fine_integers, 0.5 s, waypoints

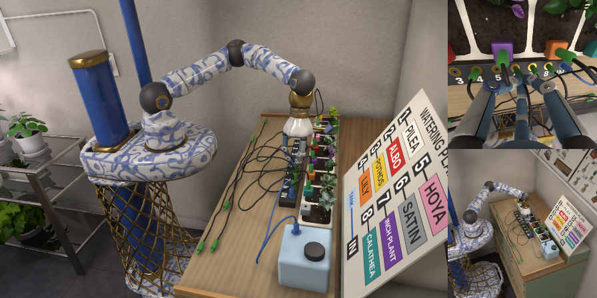R 527 -22 88, -6 -18 -98, -49 -85 19, 0, tips 0 -7 146, 5 3 148, -8 3 149. Base. Camera 622 -910 661, -31 81 -50, 95 29 -11
52686,-2238,8825,28499,-7495,-216,0,0,-726,14589,501,267,14804,-825,302,14886,0,0,0

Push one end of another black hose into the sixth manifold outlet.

53091,-1578,7764,30110,-7925,163,495,0,363,14000,-1304,-743,13600,1264,-709,13591,5,1,1
